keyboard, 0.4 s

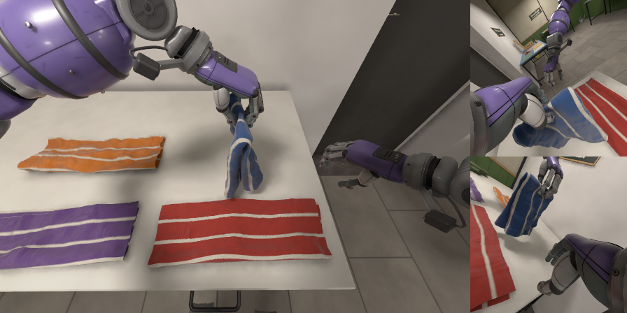R 239 373 238, -20 95 24, -61 -31 73, 45, tips 15 17 125, 21 77 126, 4 77 126, -12 77 122. L 9 254 284, 9 100 0, -100 9 0, 0, tips 16 -43 122, 21 -58 125, 4 -58 124, -13 -56 121. Base. Head 0 52. Camera 1279, 0 79 61, 100 0 0

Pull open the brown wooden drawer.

R> x1 L> x1 B -23 31 -3.4
